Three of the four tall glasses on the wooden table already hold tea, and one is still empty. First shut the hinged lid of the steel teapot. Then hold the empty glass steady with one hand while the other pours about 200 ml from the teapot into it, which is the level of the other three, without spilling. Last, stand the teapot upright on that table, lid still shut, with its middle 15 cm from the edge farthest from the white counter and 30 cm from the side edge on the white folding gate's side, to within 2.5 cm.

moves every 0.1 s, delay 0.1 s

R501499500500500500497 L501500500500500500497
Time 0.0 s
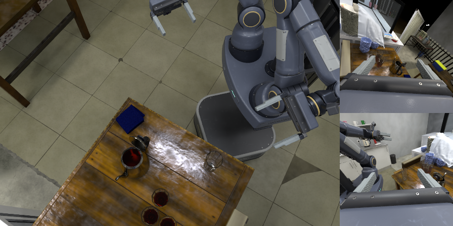C567 R511694413546519413411504454110e552654489 L570686316410525463456461581110e594656408

R500501497501501500500 L501503499499501500500
R499504493502503500497 L501508499499502500497
R497508485504505500497 L500517498498505499500
R493512478505508501497 L499526497496507498497
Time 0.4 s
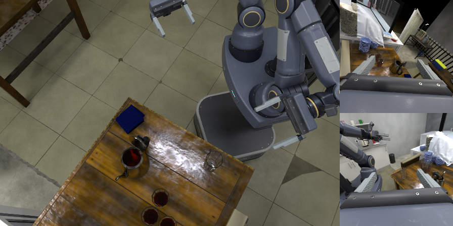C567 R510695411543520412410505457107e552654489 L570689316410525465458462582107e595655407

R490518470508511501500 L498536495495510497497e521477463
R488522464510514500497 L498545494494512497500e526472445
R485526458512517501500 L497553493492514496497e531471426
R483529454513519501497 L496558494491516496500e532478409
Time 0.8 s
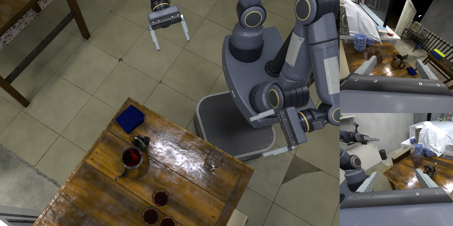C567 R505704398528531409404509473101e551654486 L568705314406526477470470591101e604646392

R482531451514520501500 L496562494491518495496e530489395
R481532451514521501497 L496564494491518495500e525504390
R481531453514520501500 L497563494490517495500e519518397
R481532453514521501497 L497564495490517496500e514530404
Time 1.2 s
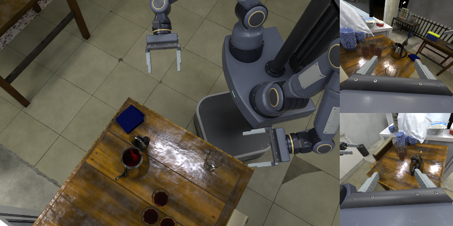C567 R496717378503549413401511503095e547653478 L566731311404529497493484598097e616641350

R481532452514521501500 L496562496491515496500e509538417
R481531453514521501497 L495558496493513496500e506541431
R482531456513519502500 L494553498494511496500
R483531459511517502497 L495546499496508497500
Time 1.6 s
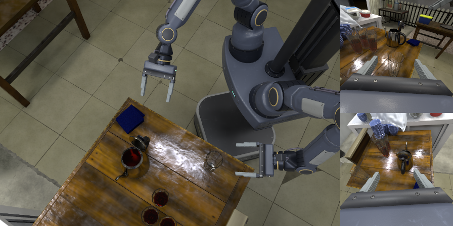C567 R487731358480566427406507533089e543653457 L564757309407535514514496599097e620656313

R484530464509514501500 L495536500497505498500
R486529469507511501497 L495527502498503499500
R488529474505508501500 L496519502
R490525481503504501497 L498511501
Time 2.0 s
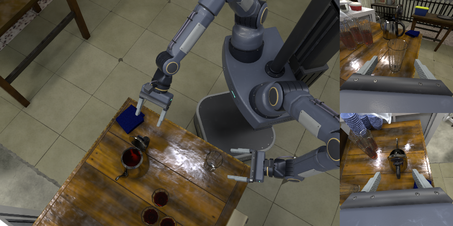C567 R481744343467574441413501550083e547658428 L561772309409537519521500598097e619671297

R492521486501502501500 L499506502
R493518490500501500497
R495514493
R497509496500500500497
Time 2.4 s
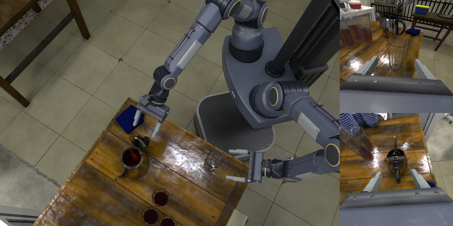C567 R477753336465575443415500552077e545666417 L561774309409537519520500598097e619674294

R499504498
R500501500500500501497
hold
R501499501500500500497
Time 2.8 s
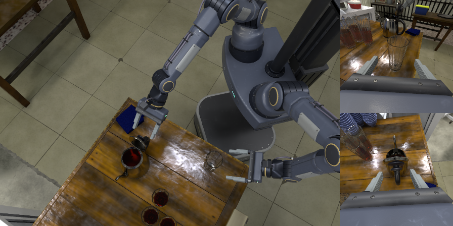C567 R476755335465575443415500552071e544668415 L561774309409537519520500598097e619674295

hold
R501499501499500500497
hold
R501499501500500500497
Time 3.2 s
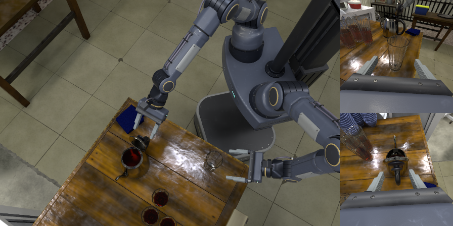C567 R476755335465574443415500553065e543668415 L561774309409537519520500598097e619674295

R501499501
R501499501500500500497
hold
R501499501500500500497
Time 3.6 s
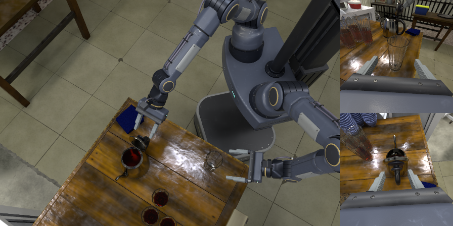C567 R476755335465575443415500553059e544668415 L561774309409537519520500598097e619674295

R501498502 L501498502
R501498502500500500496
hold
R501499502
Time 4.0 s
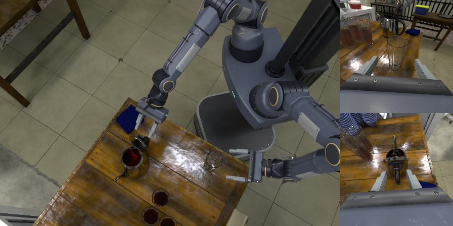C567 R477755336465575443415500553052e544668415 L561774309409537519520500598097e619674295

hold
R501499501500500500496
R500502499
R498505497
R496509494
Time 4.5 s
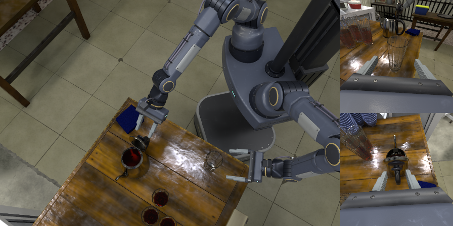C567 R476756335465575443415500552048e544668415 L561774309409537519520500598097e619674295

R495511491
R496510491
R497507495499499501497
R499503498499499501497
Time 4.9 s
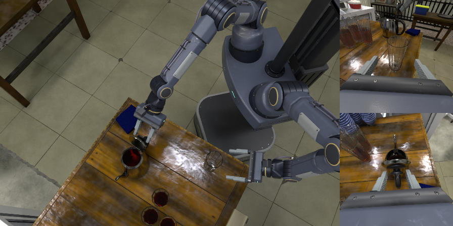C567 R474760331465575443415500552048e542673412 L561774309409537519520500598097e619674295

R500500501500500500500
R501499501
hold
R500499501500500500489
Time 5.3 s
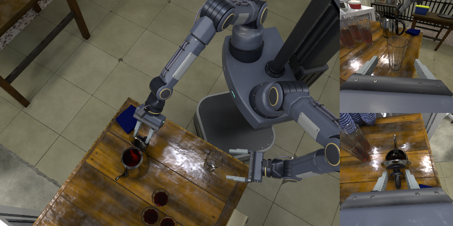C567 R474761331465575443415500552045e541674411 L561774309409537519520500598097e619674295

hold
R501499501
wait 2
R499498498
R496496494501500499500
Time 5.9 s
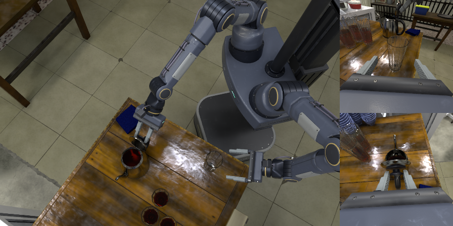C567 R474761331466575443415500552036e541674411 L561774309409537519520500598097e619674295

R493495488503500498500
R490496483505500497500
R489500481506500497500
R489503481506500497500
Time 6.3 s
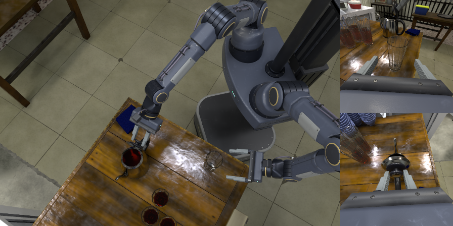C567 R471759326468578446415501552036e542679405 L561774309409537519520500598097e619674295

R490508483505500498500
R491510485504500498500
R493510489503500498500
R496509492503500498500
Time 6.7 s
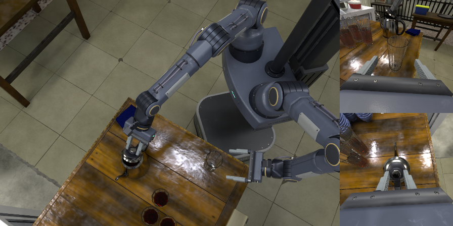C567 R466762318471583453414500552036e539694398 L561774309409537519520500598097e619674295

R498506496
R499504497501500500500
R500502499
R500501499500500500500
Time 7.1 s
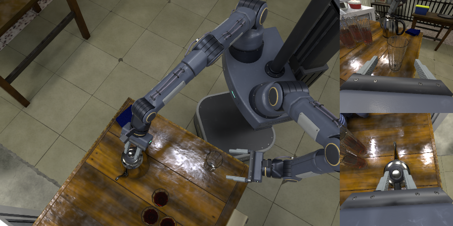C567 R464766316473586456415500552036e536705396 L561774309409537519520500598097e619674295

hold
R501500500
R501499500
R501499500
